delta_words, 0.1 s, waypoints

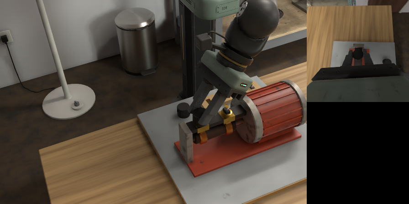R 48 564 605, -52 81 -27, -47 0 88, 31. Camera 706, -6 65 75, 100 8 0

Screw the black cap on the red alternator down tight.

R right 1 down 1 near 1 ccw 4 open 10
